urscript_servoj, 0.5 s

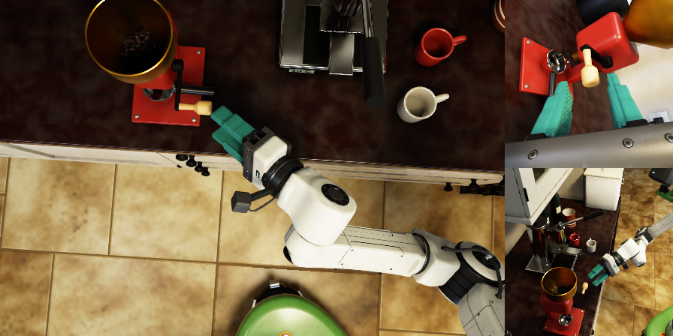R joints -39 37 -75 111 0 -54 149, 331 656 1074, -11 95 -31, 33 33 89, 43. Torso joints 478. Camera 280 518 1891, 5 6 -100, 75 -66 0
servoj([-0.6807, 0.6544, -1.3080, 1.9313, 0.0002, -0.9449, 2.6063])
rq_move(138)
set_torso([0.478])

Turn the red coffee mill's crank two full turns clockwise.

servoj([-0.7880, 0.7046, -1.2443, 1.7668, 0.0091, -0.8549, 2.6322])
rq_move(152)
